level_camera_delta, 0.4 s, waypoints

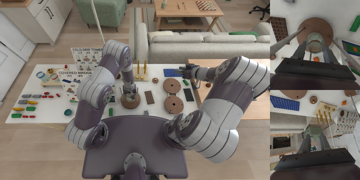R 286 568 448, -39 64 66, -87 -1 -50, 32. L -39 788 373, 0 100 -1, -99 0 -11, 58. Base. Head 0 62. Camera 1603, 0 88 47, 100 0 0

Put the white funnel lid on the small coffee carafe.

R500500500500500500500 L487367505 B500500500
